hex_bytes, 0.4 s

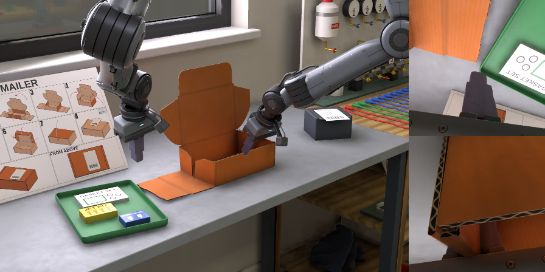R 123 634 1720, -34 85 41, -77 0 -64, 13. L -176 557 1481, -4 95 30, -76 17 -63, 0. Base. Camera 659, 0 32 95, 100 1 0

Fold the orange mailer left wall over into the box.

7F87E77F76FD80889DF698117D5810800800800FFF800800800
